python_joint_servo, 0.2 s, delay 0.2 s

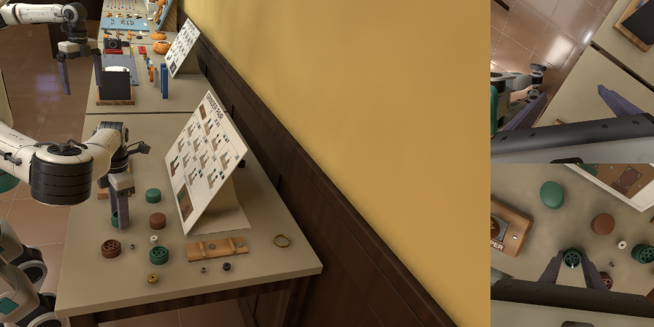R joints 102 72 -117 132 -97 76 60, 324 -288 19, 0 0 -100, 0 -100 0, 46. L joints 112 62 -97 108 -76 98 -21, 420 300 183, 0 0 -100, 93 37 0, 128. Torso joints 361. Base. Camera 74 -1070 693, 56 65 -51, 79 -60 11
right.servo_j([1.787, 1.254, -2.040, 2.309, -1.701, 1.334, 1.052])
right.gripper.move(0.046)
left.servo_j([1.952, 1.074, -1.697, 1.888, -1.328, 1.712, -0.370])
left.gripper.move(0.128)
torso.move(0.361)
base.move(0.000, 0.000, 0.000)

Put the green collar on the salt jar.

right.servo_j([1.893, 1.055, -1.965, 2.215, -1.514, 1.386, 0.859])
right.gripper.move(0.038)
